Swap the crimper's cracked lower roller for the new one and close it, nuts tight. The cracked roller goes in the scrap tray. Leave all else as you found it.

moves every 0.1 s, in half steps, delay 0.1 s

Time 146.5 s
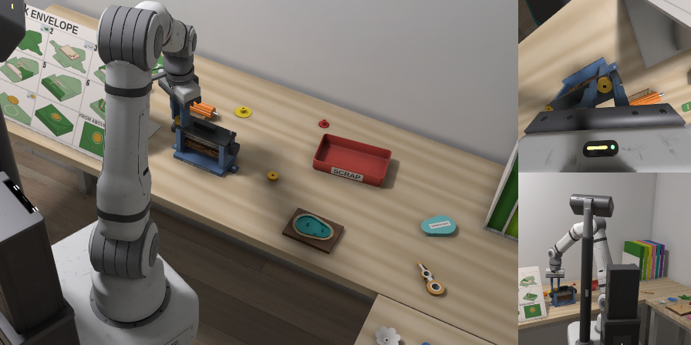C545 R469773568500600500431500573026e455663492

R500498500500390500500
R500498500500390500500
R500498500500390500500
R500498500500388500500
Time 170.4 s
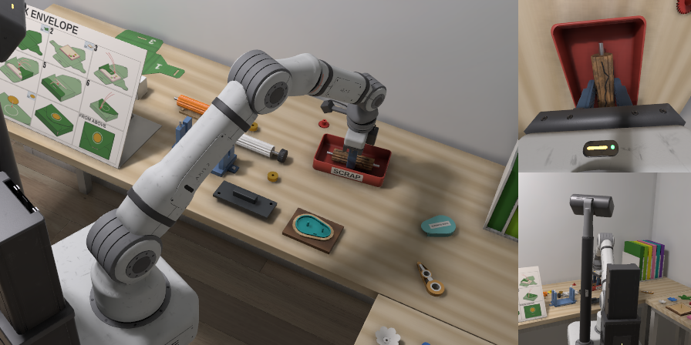C545 R577797563503600506534493594036e511695508

hold
R500496498
R498478500
R498458500
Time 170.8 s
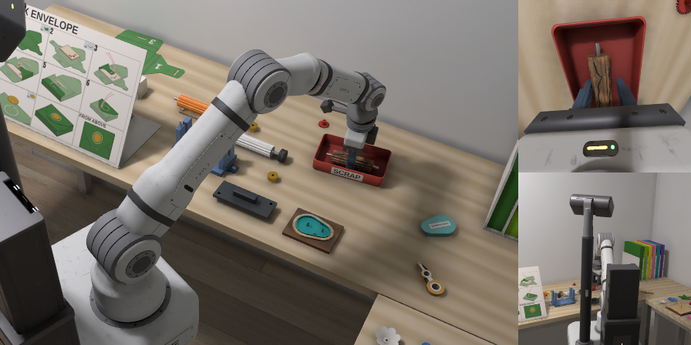C545 R577796563503600506534493594041e511694508

R492446503
R481448507
R455456520
R427464534500502502500
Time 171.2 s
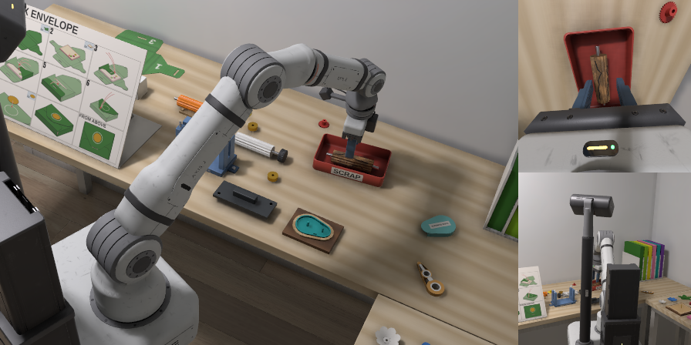C545 R574786564503600506534493594041e508690506

R408474541
R400482544498504502500
R397490547
R395494547496504501500
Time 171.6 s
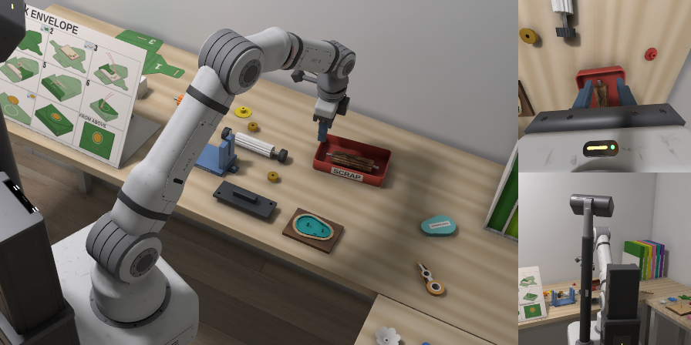C545 R555781572502600506536494593041e498684508

R395496547496506503500
R395498547498506502500
R396502545498506502500
R396502545498506502500
